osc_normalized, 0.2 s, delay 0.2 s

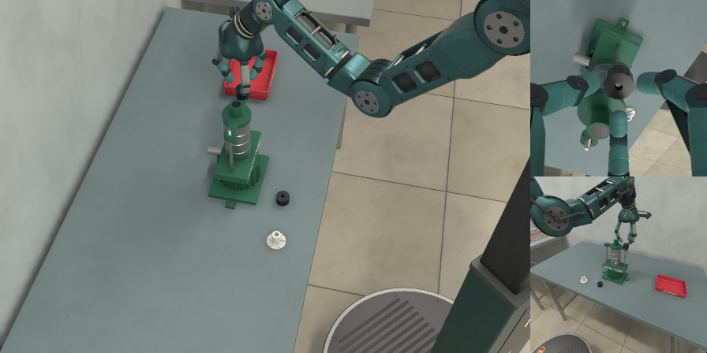R 567 174 278, 0 0 -100, -83 -56 0, 39, tips 0 -28 153, 24 14 152, -24 14 153. Base. Camera -356 781 1363, 49 -36 -79, -59 -81 0

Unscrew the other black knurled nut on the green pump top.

[0.001, -0.001, -0.054, 0.000, 0.000, 0.000, 0.47, 0.000, 0.000, 0.000, 0.000, 0.000, 0.000, 0.000, 0.000, 0.000, 0.000, 0.000, 0.000]
